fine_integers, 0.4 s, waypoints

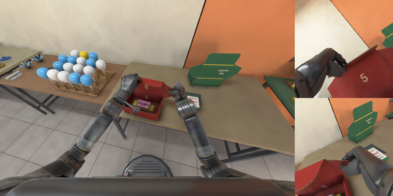R 496 -140 182, 64 51 -58, 62 -78 0, 0, tips 14 40 123, 20 52 124, 4 55 126, -12 60 121, -28 52 109. L 510 49 248, 78 -33 -54, -49 22 -84, 0, tips 15 -40 124, 20 -55 125, 4 -55 125, -12 -53 122, -28 -54 109. Base. Head 0 50. Camera 76 0 632, 63 0 -78, 0 -100 0
49581,-14039,18168,-24043,-8439,-12498,0,1414,4000,12328,2038,5195,12419,361,5547,12555,-1208,6031,12132,-2800,5208,10872,50975,4894,24773,-12923,19816,-10845,32,1490,-3966,12400,2022,-5525,12517,364,-5471,12478,-1223,-5320,12198,-2763,-5382,10942,0,0,0,-11,8732

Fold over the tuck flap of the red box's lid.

49654,-13925,18251,-24022,-8424,-12489,0,1804,5796,11628,2038,4186,12015,462,4656,12158,-1177,5724,12029,-2800,5108,10872,50854,5017,23948,-13211,20069,-10579,559,1509,-3616,12372,2004,-5888,12536,374,-5831,12519,-1183,-5652,12230,-2793,-6017,10928,33,11,-1,6,8703
